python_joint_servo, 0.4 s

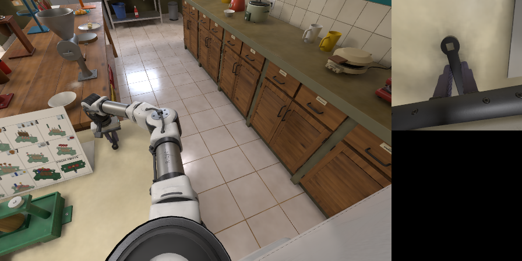R joints 17 82 -97 60 -94 80 -137, 872 151 31, 0 1 -100, -1 100 1, 17. Torso joints 675. Base. Head -22 49. Camera 243 -29 684, 61 -25 -75, -37 -93 0
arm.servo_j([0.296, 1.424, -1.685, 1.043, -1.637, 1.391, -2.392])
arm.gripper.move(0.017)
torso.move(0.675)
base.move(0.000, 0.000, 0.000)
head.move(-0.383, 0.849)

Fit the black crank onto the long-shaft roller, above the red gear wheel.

arm.servo_j([0.330, 1.555, -1.610, 1.134, -1.569, 1.520, -1.910])
arm.gripper.move(0.000)
